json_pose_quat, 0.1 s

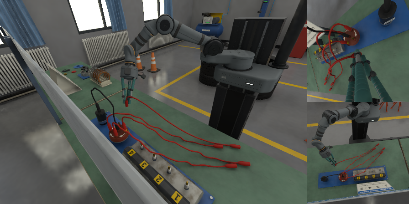R 603 -369 170, 51 34 -79, 34 -92 -18, 20. Base. Camera 938 231 619, -55 -61 -57, -71 70 -7
{"arm": {"position": [0.603, -0.369, 0.170], "rotation": [0.138, -0.936, -0.136, -0.294], "gripper": 0.020}, "base": [0.000, 0.000, 0.000]}

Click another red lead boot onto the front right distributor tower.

{"arm": {"position": [0.634, -0.363, 0.168], "rotation": [0.190, -0.914, -0.092, -0.348], "gripper": 0.000}}
